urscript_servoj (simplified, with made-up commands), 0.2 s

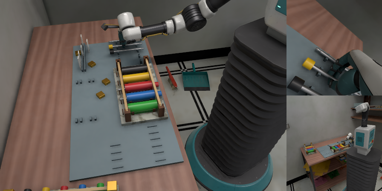R joints 27 29 57 -12 -91 96, 424 -589 853, 0 0 -100, -35 -94 0, 5, tips 15 36 124, 24 55 126, 6 56 125, -10 40 60, -21 40 54. Torso joints 408. Base. Camera 873 416 1621, -34 -59 -73, -86 50 -1
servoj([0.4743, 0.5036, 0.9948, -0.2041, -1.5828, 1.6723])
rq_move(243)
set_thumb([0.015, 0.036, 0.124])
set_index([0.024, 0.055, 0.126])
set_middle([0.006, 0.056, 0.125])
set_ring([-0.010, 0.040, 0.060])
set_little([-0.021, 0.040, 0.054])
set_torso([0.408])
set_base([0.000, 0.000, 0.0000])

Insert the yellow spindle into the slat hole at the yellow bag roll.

rq_move(255)
set_thumb([0.016, 0.049, 0.119])
set_index([0.022, 0.046, 0.122])
set_middle([0.005, 0.050, 0.122])
set_ring([-0.010, 0.040, 0.059])
set_little([-0.021, 0.040, 0.053])
set_base([0.000, 0.000, -0.0001])
